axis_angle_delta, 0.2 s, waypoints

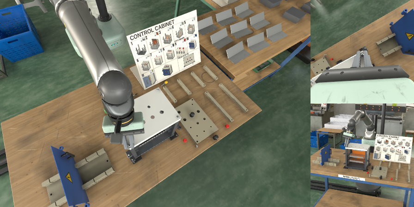R 791 -85 240, 34 -15 -93, -40 -92 0, 9. Base. Camera 935 -81 750, -40 26 -88, 52 86 2

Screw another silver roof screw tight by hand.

position: 0.0 -0.1 -0.1; rotation: 0.01 0.01 -1.00 16.7; gripper: 0.0
base: 0.0 0.0 0.0
